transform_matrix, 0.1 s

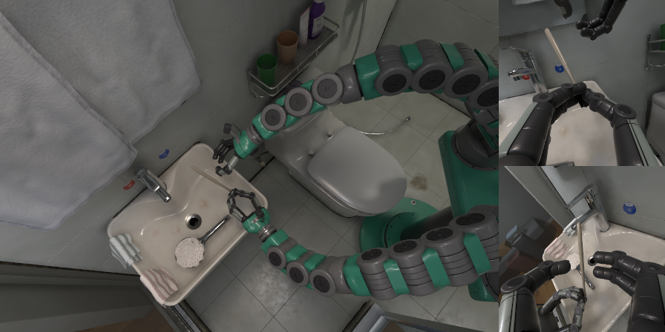R 933 -60 1038, 77 39 -50, 17 -89 -43, 29, tips 0 -23 130, 12 23 131, -12 22 131. L 885 -2 933, 66 -75 0, -73 -64 -24, 0, tips 0 8 145, 12 -1 144, -12 -12 147. Camera 741 279 1870, 10 -37 -92, -99 -5 -9
right matrix: 0.612 0.171 0.772 0.933 -0.248 -0.886 0.392 -0.060 0.751 -0.432 -0.500 1.038; gripper: 0.029; thumb: 0.000 -0.023 0.130; index: 0.012 0.023 0.131; middle: -0.012 0.022 0.131
left matrix: -0.185 -0.725 0.663 0.885 -0.159 -0.644 -0.749 -0.002 0.970 -0.244 0.004 0.933; gripper: 0.000; thumb: 0.000 0.008 0.145; index: 0.012 -0.001 0.144; middle: -0.012 -0.012 0.147

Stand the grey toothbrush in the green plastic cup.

right matrix: 0.615 0.178 0.768 0.933 -0.242 -0.885 0.398 -0.060 0.751 -0.431 -0.501 1.037
left matrix: -0.186 -0.726 0.662 0.885 -0.158 -0.643 -0.749 -0.002 0.970 -0.244 0.005 0.934; thumb: 0.000 0.000 0.142; index: 0.012 0.000 0.143; middle: -0.012 0.003 0.140
